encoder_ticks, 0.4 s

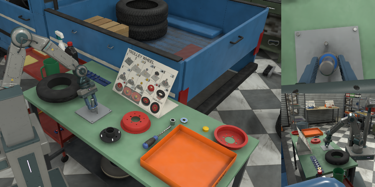R joints 58 21 -40 122 -13 33 -103, -37 -432 929, -36 -11 -93, -31 95 0, 40. Torso joints 472. Base. Camera -1312 23 1939, 70 -43 -57, -52 -85 1
2708,2291,1592,3433,1903,2429,877,40,472,0,0,2048

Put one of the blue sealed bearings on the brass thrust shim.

2708,2291,1592,3433,1904,2428,877,52,472,0,0,2048
